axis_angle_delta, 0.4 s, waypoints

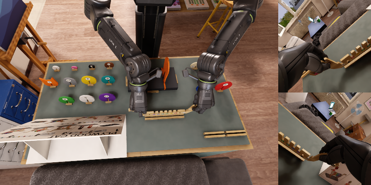R 708 -53 130, -5 0 -100, 99 9 -5, 1, tips 13 33 105, 20 47 106, 5 47 105, -8 34 48, -18 34 44. L 688 172 124, -5 0 -100, -100 -9 5, 2, tips 13 -31 104, 19 -46 105, 5 -45 105, -8 -34 48, -18 -35 43. Base. Camera 931 -64 710, -46 0 -89, -3 100 1

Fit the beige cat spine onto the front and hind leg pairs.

right position: 0.0 0.0 4.3; gripper: 0.0; thumb: 0.1 1.2 -0.5; index: -0.1 -0.7 -0.3; middle: 0.0 -0.4 -0.3; ring: -0.1 0.1 -0.1; little: 0.0 0.1 -0.1
left position: 0.0 0.0 4.4; gripper: 0.0; thumb: 0.1 -1.1 -0.4; index: -0.1 0.6 -0.2; middle: 0.0 0.6 -0.3; ring: -0.1 -0.2 -0.1; little: 0.0 0.0 0.0
base: 0.0 0.0 0.0
